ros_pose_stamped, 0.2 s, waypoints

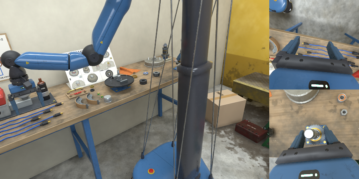R 394 -522 102, 57 5 -82, 9 -100 0, 66. L 242 703 181, 0 0 -100, 0 100 0, 94. Base. Camera -630 731 569, 74 -52 -43, -61 -79 -8
right_pose: {position: {x: 0.3938, y: -0.5220, z: 0.1017}, orientation: {x: -0.953, y: -0.041, z: -0.300, w: 0.011}}
right_gripper: {position: 0.0661}
left_pose: {position: {x: 0.2423, y: 0.7031, z: 0.1812}, orientation: {x: 0.000, y: -1.000, z: 0.000, w: 0.000}}
left_gripper: {position: 0.0940}
base: {forward: 0.0000, left: 0.0000, turn_left: 0.000}

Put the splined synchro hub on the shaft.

right_pose: {position: {x: 0.3910, y: -0.5224, z: 0.1344}, orientation: {x: -0.953, y: -0.041, z: -0.300, w: 0.011}}
left_pose: {position: {x: 0.2423, y: 0.7032, z: 0.1811}, orientation: {x: 0.000, y: -1.000, z: 0.000, w: 0.000}}
